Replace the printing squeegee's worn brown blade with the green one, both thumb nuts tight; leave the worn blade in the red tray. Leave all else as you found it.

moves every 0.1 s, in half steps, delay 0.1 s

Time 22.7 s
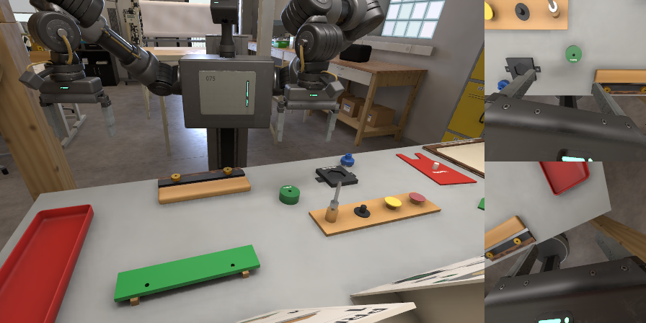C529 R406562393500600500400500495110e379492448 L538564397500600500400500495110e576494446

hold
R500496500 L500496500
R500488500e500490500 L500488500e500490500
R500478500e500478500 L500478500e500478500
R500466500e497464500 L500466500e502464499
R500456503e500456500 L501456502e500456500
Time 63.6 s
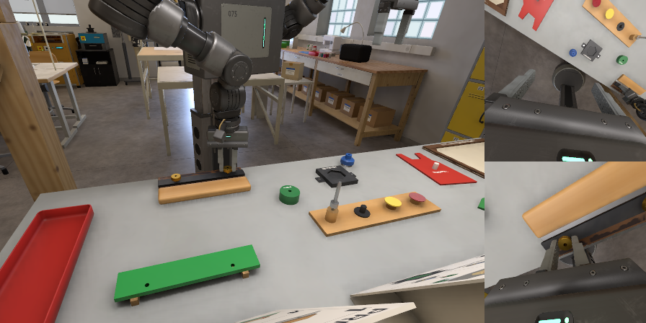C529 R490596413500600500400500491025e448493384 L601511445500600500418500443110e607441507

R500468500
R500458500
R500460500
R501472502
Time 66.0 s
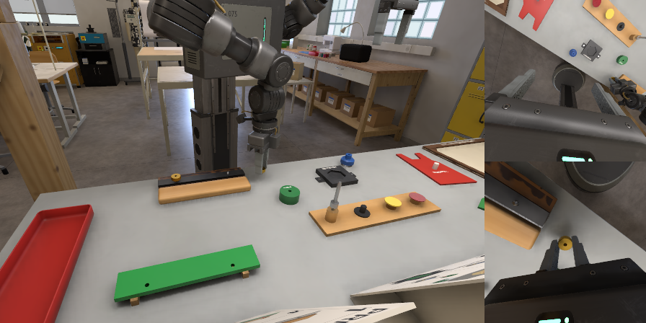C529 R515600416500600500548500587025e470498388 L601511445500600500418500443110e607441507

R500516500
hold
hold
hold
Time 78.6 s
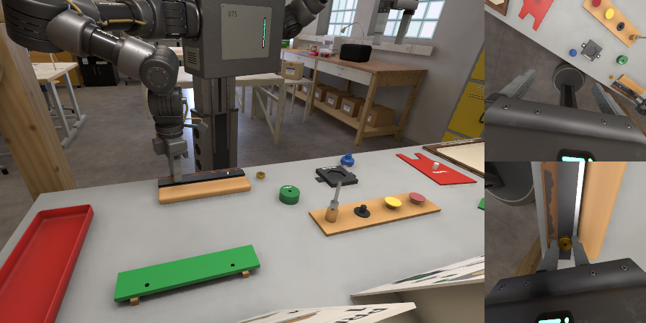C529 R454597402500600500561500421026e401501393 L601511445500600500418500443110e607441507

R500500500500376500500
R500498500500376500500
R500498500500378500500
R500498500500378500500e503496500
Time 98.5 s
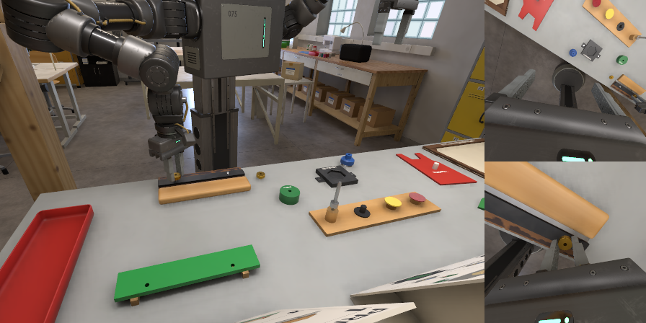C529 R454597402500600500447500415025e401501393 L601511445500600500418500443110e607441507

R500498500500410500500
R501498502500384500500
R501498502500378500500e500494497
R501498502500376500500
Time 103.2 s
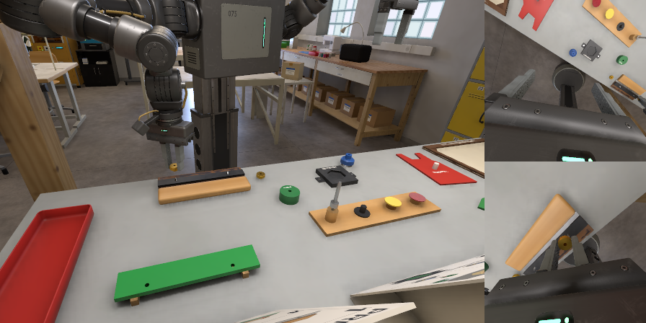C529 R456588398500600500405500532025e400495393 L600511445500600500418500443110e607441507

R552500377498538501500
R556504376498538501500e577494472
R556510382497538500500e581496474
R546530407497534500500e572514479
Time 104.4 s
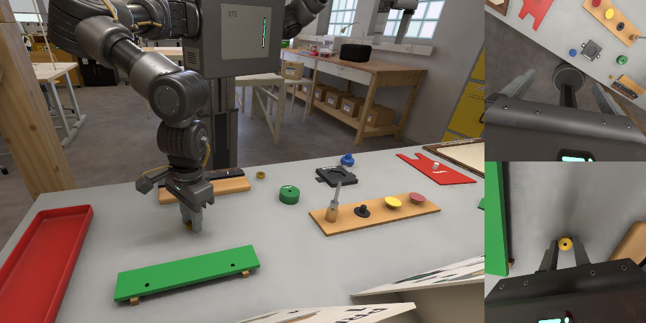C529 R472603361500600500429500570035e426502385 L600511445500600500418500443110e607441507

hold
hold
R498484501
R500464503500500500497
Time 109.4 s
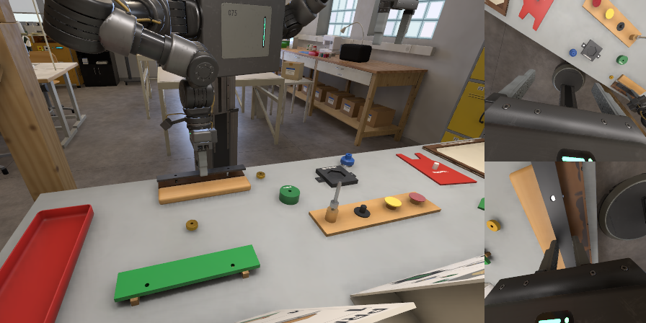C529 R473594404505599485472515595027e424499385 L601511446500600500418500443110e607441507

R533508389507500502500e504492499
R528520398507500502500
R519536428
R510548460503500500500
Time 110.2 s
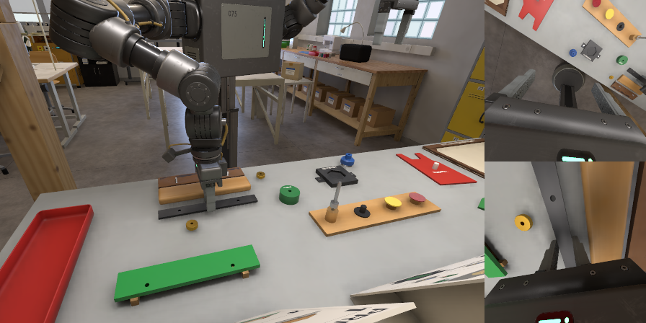C529 R480603379502600492471508595027e426503385 L601511445500600500418500443110e607441507

hold
hold
hold
hold
hold
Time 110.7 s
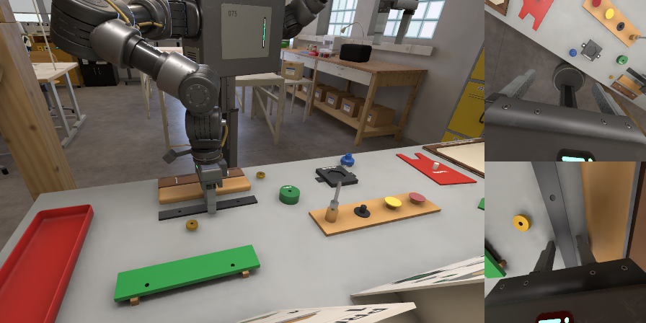C529 R480604379503600492471509595040e426503385 L601511445500600500418500443110e607441507

R500486500
R498466501500500500515
R498438504
R496426514501500502500
R489444539
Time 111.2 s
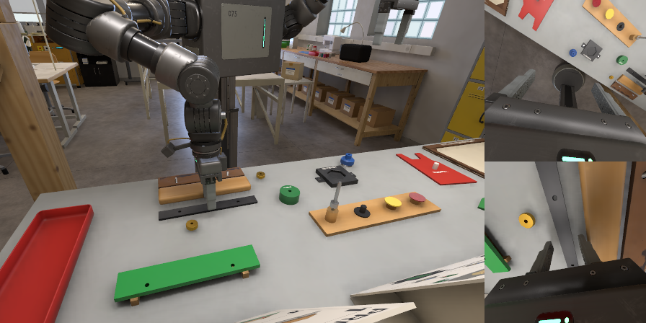C529 R480598379503600492471509595055e425500385 L601511445500600500418500443110e607441507

R481474570505500503500e489478502
R472494602508500503500
R467498620511500504500
R464502617510500502500
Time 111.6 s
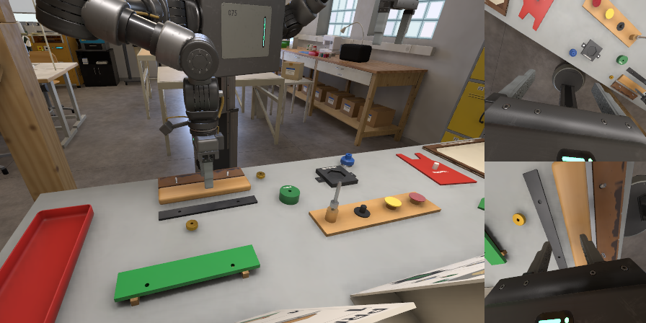C529 R477590391502600494471506596055e422495386 L601511445500600500418500443110e607441507

R470500596507500502500
R481500560505500503500
R491500529504500502500
R498502510
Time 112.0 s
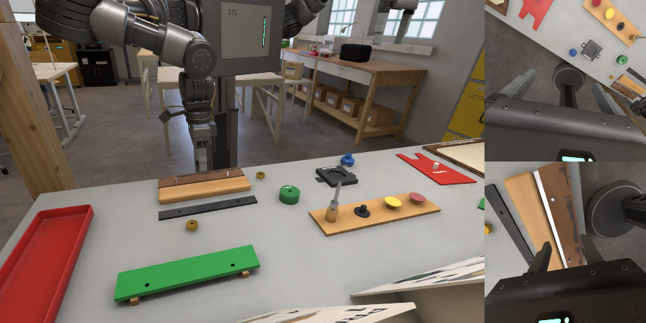C529 R471590410500600499471501596055e422497386 L600511445500600500418500443110e607441507

hold
hold
hold
hold
hold
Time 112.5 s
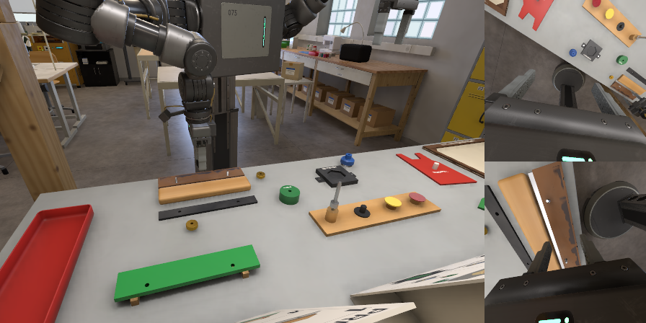C529 R471590411500600500471500596055e422497386 L601511445500600500418500443110e607441507

hold
R498504501
R500510503
R500524503
R500536503
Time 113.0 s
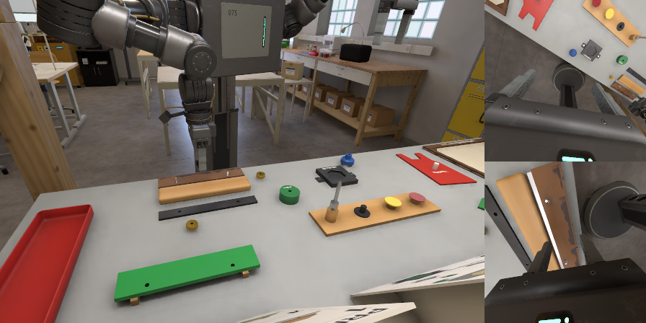C529 R471592411500600500471500596055e422498386 L601511445500600500418500443110e607441507

R500540500
R500534500
R502522499e507508499
R502514499e503502497
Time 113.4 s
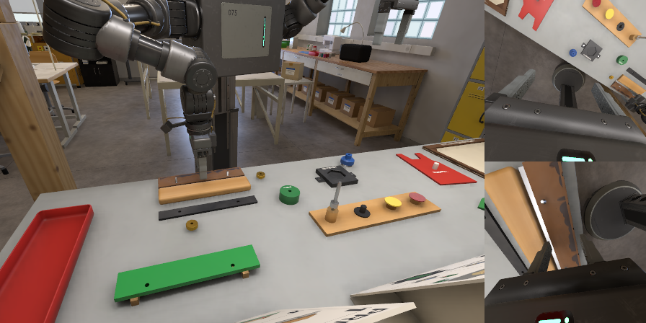C529 R471599411500600500472500596055e423503386 L601511445500600500418500443110e607441507

R503510497
R500510497
R500512500
R498512501
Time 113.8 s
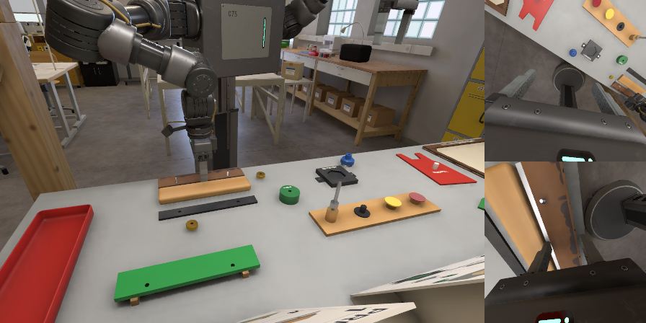C529 R471601411500600500471500596055e424504386 L601511445500600500418500443110e607441507

hold
R500502500
hold
R500500500500500500460
R500500500500500500460
R500500500500500500460
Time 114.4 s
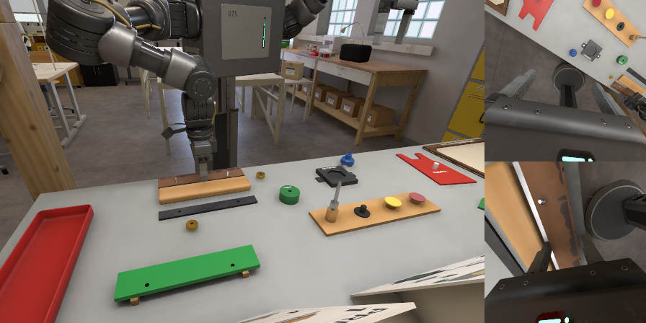C529 R471602411500600500471500596055e424505386 L601511445500600500418500443110e607441507

R500500500500500500460
R500500500500500500490
R500500500500500500490
R500500500500500500490
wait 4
R500496503
R500490503
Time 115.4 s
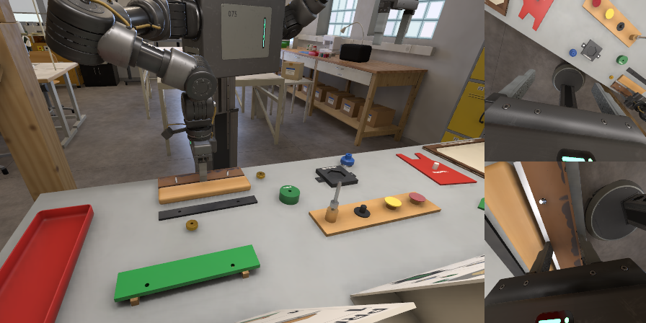C529 R471602411500600500472500596049e423505386 L601511445500600500418500443110e607441507

R500476500
R500464500
R500454500
R499450498500502500500
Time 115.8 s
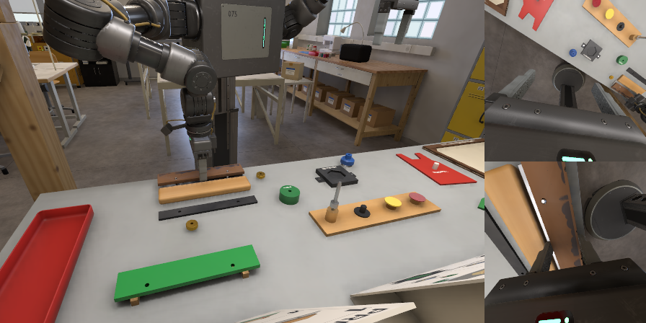C529 R471599411500600500472500596049e423502386 L601511445500600500418500443110e607441507

R497460487500510500500
R492476470500520500500
R482490434500536500500
R470494402500548500500
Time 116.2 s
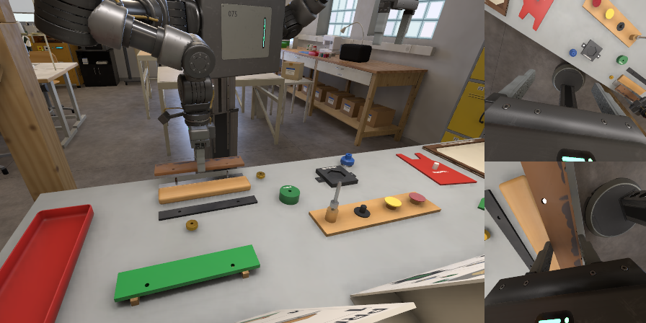C529 R470591409500600500478500597049e420497386 L601511445500600500418500443110e607441507

R457498381500554500500e441490520
R447500373500556500500
R440500371498558501500
R433498378498558501500
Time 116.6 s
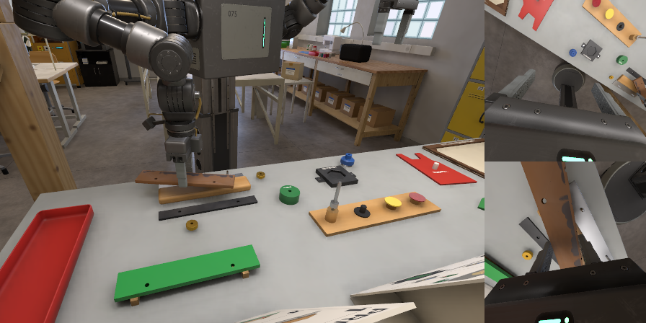C529 R463591387500600501512499599049e408496390 L600511445500600500418500443110e607441507

R427498386498556501500
R418498388497556500500
R410500395497556500500
R404500400498556501500
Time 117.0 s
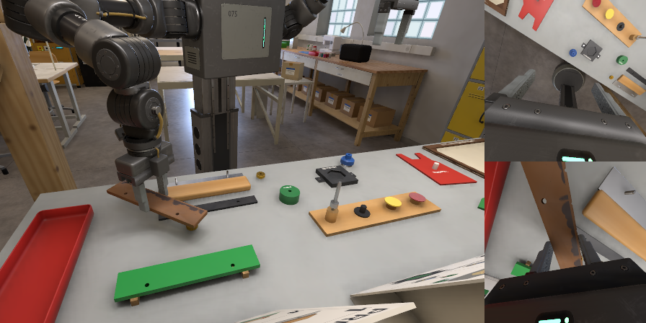C529 R449590364500600501549499587049e402497393 L601511445500600500418500443110e607441507

R397500407498556501500e498500501 Le499500498
R394498412498556501500
R386498419498558501500
R387498429498556501500
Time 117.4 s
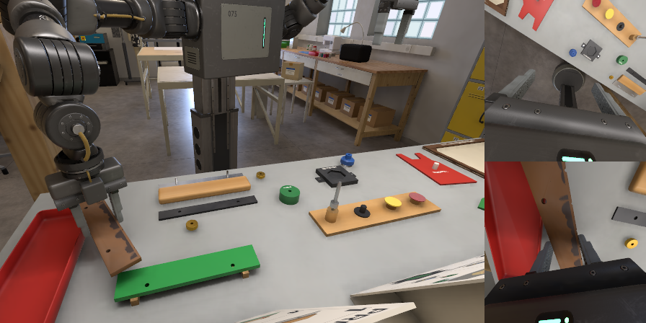C529 R429591345501600500578499562049e400497393 L601511445500600500418500443110e607441507

R400500444498552501500
R423500461498544501500
R456500477500528503500
R481498490500514503500
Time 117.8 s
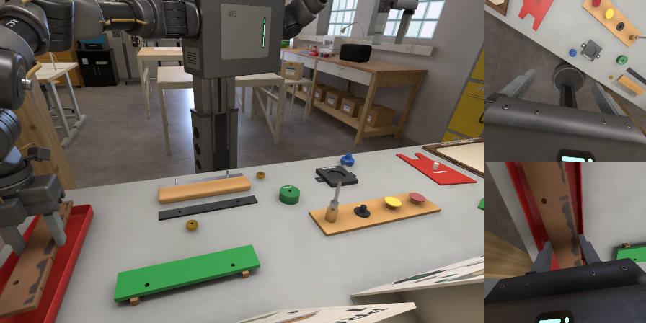C529 R409591333501600500595499531049e404501391 L600511445500600500418500443110e607441507

hold
hold
hold
R500500500
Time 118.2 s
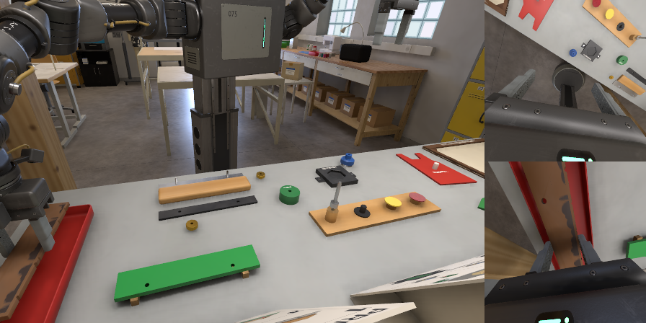C529 R407591332500600500597500525049e406501391 L601511445500600500418500443110e607441507

hold
hold
hold
R501502502
R501508502
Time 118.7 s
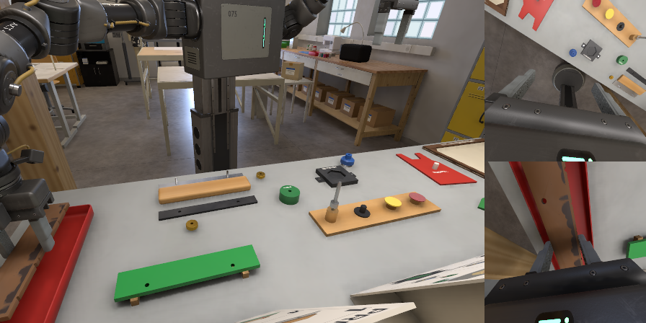C529 R407591332500600500597500525049e406502390 L601511445500600500418500443110e607441507

R503520500500498500500
R503534500
R503544500
R501546502
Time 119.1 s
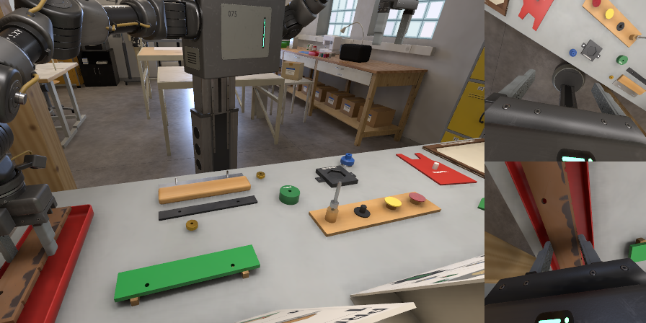C529 R407595332500600500597500526049e408504390 L601511445500600500418500443110e607441507

R500538500
R498526501
hold
R501502502500500500514
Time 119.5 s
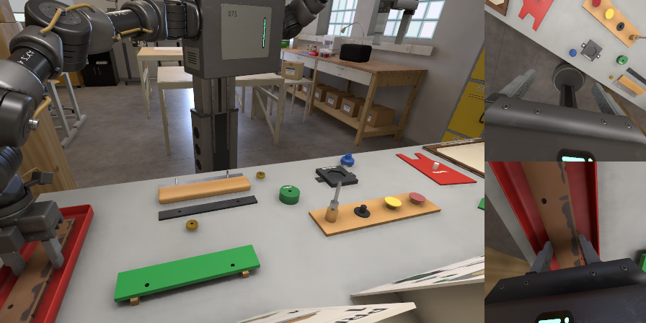C529 R407603332500600500597500526049e410509390 L601511445500600500418500443110e607441507

R501500502500500500508
R500500500
hold
hold
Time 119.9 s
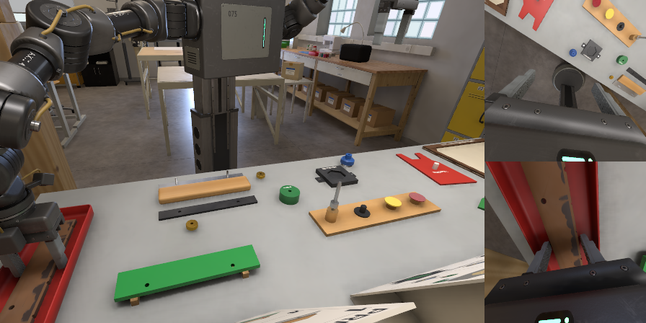C529 R407603332500600500597500526057e410509390 L601511445500600500418500443110e607441507

hold
R500484500
R500464500
R501438502
R504428502500504500509
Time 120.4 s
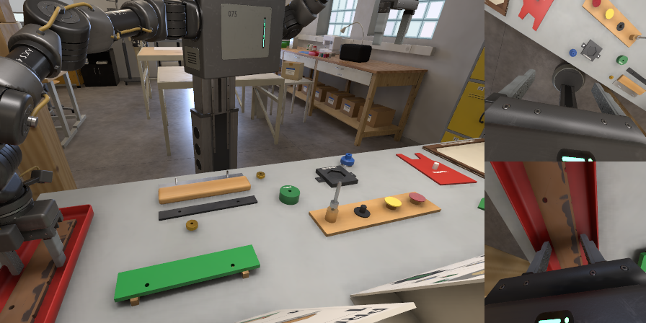C529 R407600332500600500597500526057e409507390 L601511445500600500418500443110e607441507

R521446500500520500500
R543474500500540500500
R580494497500558500500
R609500494501570502500
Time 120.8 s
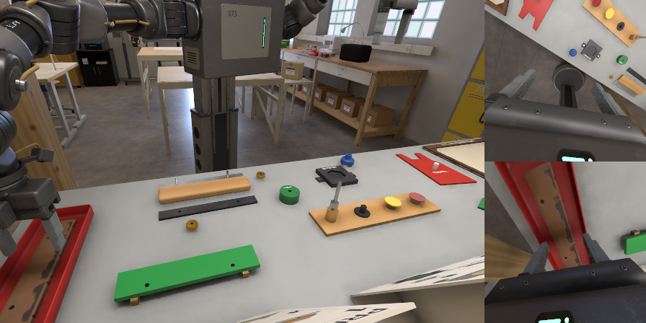C529 R411590332500600499599500513066e407501390 L600511446500600500418500443110e607441507

R634500494500578500500
R642500495500580500500e579502478
R643500497502580499500e593498479
R642498495500580500500e605496483
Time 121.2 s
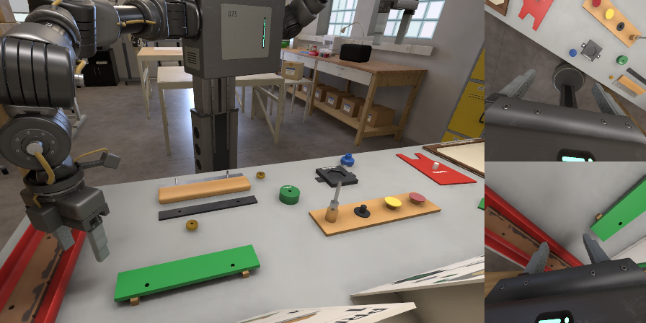C529 R435590331500600500593500463066e418503387 L601511445500600500418500443110e607441507

R642498495500582500500e614500488
R636500495500580500500e624504492
R621502495500578500500e622508499
R598500496500570500500e603506508
